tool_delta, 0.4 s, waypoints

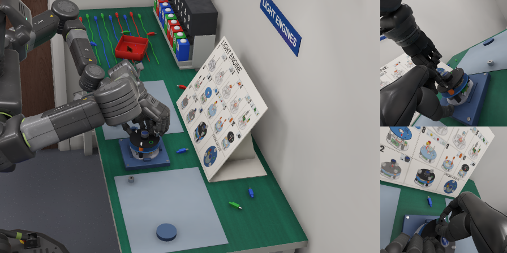R -15 1161 1489, 2 100 -3, 97 -2 -24, 6, tips 15 31 125, 15 62 126, 6 43 74, -10 41 66, -21 39 59. L -81 1185 1521, 45 84 -30, -70 54 46, 28, tips 15 -17 125, 15 -77 125, 6 -44 75, -10 -40 66, -21 -39 60. Base. Camera 1246, 5 60 79, 100 -8 0

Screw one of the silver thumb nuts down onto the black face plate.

R500500500500500512494t501511497i502489497m500500497r500500497l500500497 L500502502499500500498t500500500i500505500m500500500r500500500l500500500 B500500500
